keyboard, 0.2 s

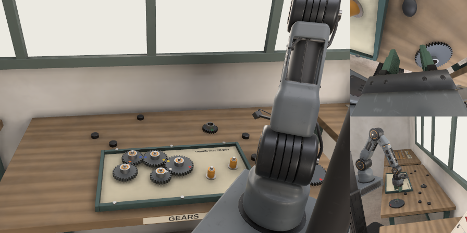R 348 629 846, -2 100 1, 71 0 71, 49. Base. Camera 710, 1 51 86, 100 -2 0

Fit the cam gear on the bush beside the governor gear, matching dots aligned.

> d54 f8 s4
